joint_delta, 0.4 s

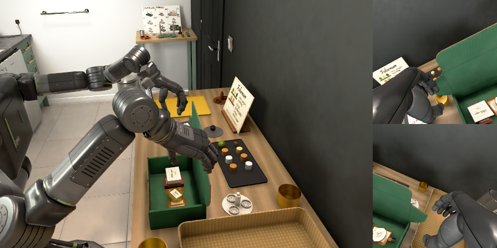R joints 87 58 -47 78 -105 88 -150, 561 -397 314, 4 29 -96, 99 -17 -1, 55, tips 15 12 124, 21 81 126, 4 82 125, -12 82 122, -27 86 109. L joints 88 6 -58 72 50 -88 56, 597 -48 257, 0 -20 -98, -100 5 -1, 24, tips 16 -27 124, 21 -65 125, 4 -67 125, -12 -69 122, -28 -71 109. Torso joints 317. Base. Camera 428 -911 731, 21 83 -51, 97 -26 -3

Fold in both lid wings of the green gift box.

R460443482411481413445475t500513500i500487500m500487500r500487500l500488500 L510482546326544601354502t500501501i501497501m500499501r500500500l500500500 B500500500
